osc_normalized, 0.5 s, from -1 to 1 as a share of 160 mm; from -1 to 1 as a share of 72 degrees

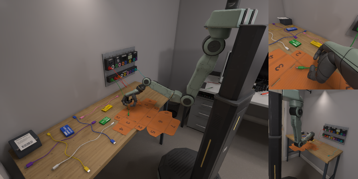R 448 398 51, -26 33 -91, 79 62 0, 13, tips 22 34 128, 23 79 130, 8 52 89, -14 48 79. Base. Camera -363 879 689, 74 -50 -45, -56 -83 0

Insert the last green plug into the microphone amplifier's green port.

[-0.007, -0.001, -0.132, 0.010, 0.015, 0.235, 0.78, 0.000, 0.000, 0.000, 0.000, 0.000, 0.000, 0.000, 0.000, 0.000, 0.000, 0.000, 0.000, 0.000, 0.000, 0.000]
